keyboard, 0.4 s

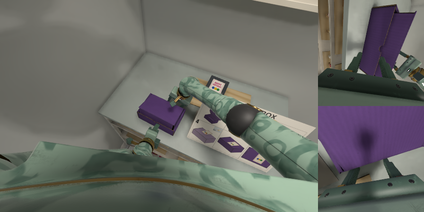R 94 681 414, -21 97 14, -85 -25 46, 68. L -18 676 244, 26 63 73, 30 -77 57, 50. Base. Head 8 60. Camera 753, 0 86 50, 100 0 0

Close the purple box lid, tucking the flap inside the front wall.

L> a4 r53 w8 k12 e3 x31
